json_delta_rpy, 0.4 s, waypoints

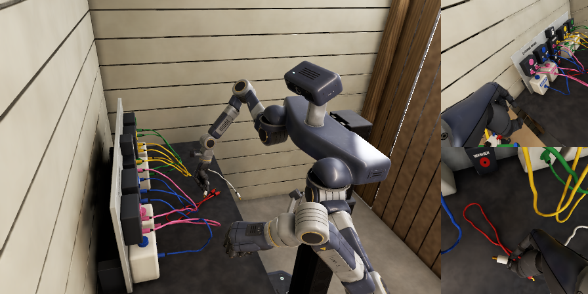R 357 -316 64, -22 65 -72, 59 -50 -63, 0, tips 15 35 126, 16 52 126, 7 45 65, -10 42 58, -22 41 53. L 406 342 386, 12 -25 -96, -88 43 -22, 12, tips 15 -28 124, 16 -66 125, 6 -44 75, -10 -40 66, -21 -39 59. Base. Camera 598 864 1014, -22 -83 -51, -97 24 2

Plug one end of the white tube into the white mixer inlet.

{"right": {"position": {"x": 48.1, "y": 37.0, "z": -1.5}, "rotation": {"roll": -0.2, "pitch": 5.1, "yaw": -17.1}, "thumb": {"thumb_x": 1.4, "thumb_y": 12.2, "thumb_z": -3.0}, "index": {"index_x": 2.0, "index_y": -9.8, "index_z": -3.0}, "middle": {"middle_x": 0.0, "middle_y": 0.0, "middle_z": -0.6}, "ring": {"ring_x": -0.1, "ring_y": 0.0, "ring_z": 0.0}, "little": {"little_x": 0.3, "little_y": 0.0, "little_z": 0.1}}, "left": {"position": {"x": 0.1, "y": -0.2, "z": 0.1}, "thumb": {"thumb_x": 0.2, "thumb_y": -0.4, "thumb_z": 0.0}, "index": {"index_x": -0.2, "index_y": 0.1, "index_z": 0.0}, "middle": {"middle_x": -0.1, "middle_y": 0.0, "middle_z": -0.1}, "ring": {"ring_x": -0.1, "ring_y": -0.1, "ring_z": -0.6}, "little": {"little_x": 0.6, "little_y": 0.0, "little_z": -0.8}}}
